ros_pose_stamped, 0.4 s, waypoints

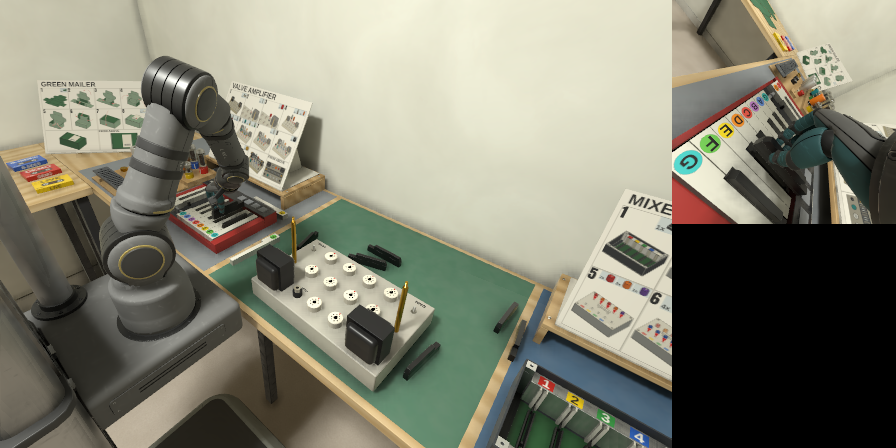R 364 251 77, 13 11 -98, -1 99 11, 6, tips 13 31 106, 18 49 105, 3 49 107. Base. Camera -87 -539 610, 65 51 -56, 64 -77 5
pose: {position: {x: 0.3641, y: 0.2507, z: 0.0773}, orientation: {x: -0.003, y: 0.996, z: 0.054, w: 0.068}}
gripper: {position: 0.0055}
thumb: {thumb_x: 0.0128, thumb_y: 0.0309, thumb_z: 0.1055}
index: {index_x: 0.0184, index_y: 0.0490, index_z: 0.1050}
middle: {middle_x: 0.0027, middle_y: 0.0491, middle_z: 0.1070}
base: {forward: 0.0000, left: 0.0000, turn_left: 0.000}

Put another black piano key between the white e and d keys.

pose: {position: {x: 0.3641, y: 0.2508, z: 0.0579}, orientation: {x: -0.002, y: 0.996, z: 0.055, w: 0.071}}
gripper: {position: 0.0000}
thumb: {thumb_x: 0.0141, thumb_y: 0.0537, thumb_z: 0.0966}
index: {index_x: 0.0179, index_y: 0.0380, index_z: 0.1011}
middle: {middle_x: 0.0034, middle_y: 0.0407, middle_z: 0.1034}
base: {forward: 0.0000, left: 0.0001, turn_left: 0.000}
